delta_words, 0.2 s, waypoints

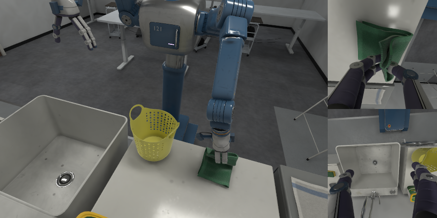R -315 257 651, 0 100 0, 95 0 -31, 126, tips 0 -75 146, 12 74 147, -12 74 147. L 239 578 393, 24 97 -4, 25 -3 97, 0, tips 0 11 147, 12 -5 147, -12 -5 147. Camera 650, 2 66 75, 100 -4 0

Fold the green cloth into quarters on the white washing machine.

R right 0 tipaway 0 L left 6 down 1 near 6 cw 1t500485493i500510495m500512495
